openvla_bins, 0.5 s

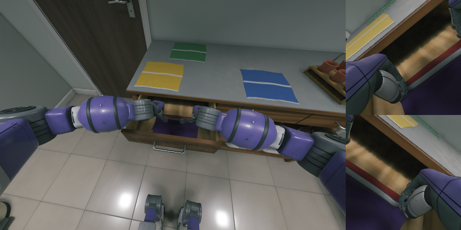R 113 31 604, 0 55 83, 12 -83 55, 0, tips 14 48 121, 21 59 126, 3 56 124, -12 53 122. L -65 8 618, 1 55 83, -23 81 -54, 0, tips 14 -48 121, 17 -59 126, 3 -55 124, -13 -51 121. Base. Head 8 56. Camera 1227, 0 -56 -83

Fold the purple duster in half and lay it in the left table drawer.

128 128 128 128 128 128 85 125 92 140 129 152 135 128 144 131 128 139 127 128 128 128 128 128 128 86 125 166 140 129 104 134 127 111 131 128 115 128 128 128 128 128 128
